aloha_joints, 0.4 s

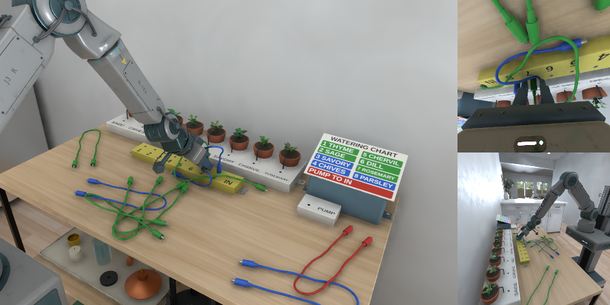R joints -7 46 -17 108 -14 -14 29, 688 -87 49, 64 -15 -75, 24 97 1, 23. Torso joints 428. Base. Camera -76 -588 625, 75 42 -51, 50 -86 4
[-0.119, 0.807, -0.292, 1.887, -0.247, -0.252, 0.506, 0.21, 0.428, 0.000, 0.000, 0.000]

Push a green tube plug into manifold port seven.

[-0.127, 0.782, -0.298, 1.915, -0.245, -0.254, 0.502, 0.21, 0.428, 0.000, 0.000, 0.000]
